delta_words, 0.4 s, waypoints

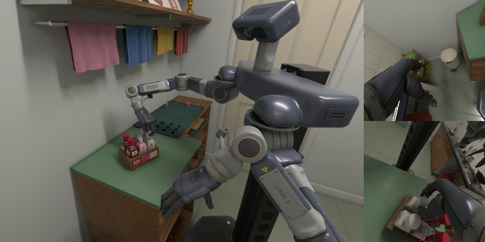R -161 512 866, 0 100 0, 74 0 -67, 25, tips 15 26 124, 24 65 125, 6 67 125, -10 40 65, -21 39 59. L 34 414 327, 0 100 0, 100 0 5, 96, tips 15 12 123, 21 -106 124, 4 -106 125, -13 -107 122, -28 -104 102. Base. Camera 678, 2 45 89, 100 -4 0

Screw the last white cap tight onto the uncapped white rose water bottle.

R right 0 close 16t502518495i499492497m500491497r500500496l501501497 L right 0 B500500500
